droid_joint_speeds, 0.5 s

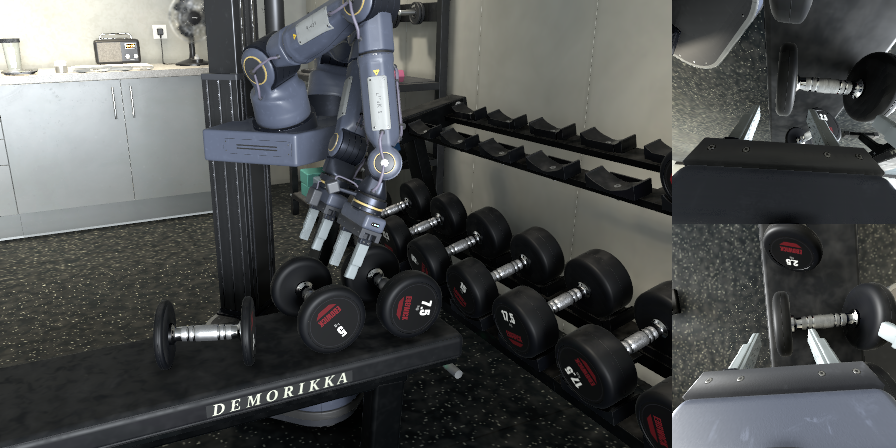R joints 15 63 -27 98 -42 28 -31, 334 -455 627, -30 -30 -91, -70 71 0, 68. L joints -54 96 9 67 8 28 95, 207 -328 627, -30 -30 -91, 71 -71 0, 68. Torso joints 463. Camera 763 -1534 1096, -36 88 -31, 93 37 -2

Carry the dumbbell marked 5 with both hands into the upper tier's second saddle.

[0.15, 0.28, -0.05, -0.17, -0.04, -0.17, 0.04, 0.38, -0.08, 0.33, 0.00, -0.33, 0.03, -0.01, 0.01, 0.38, 0.000]
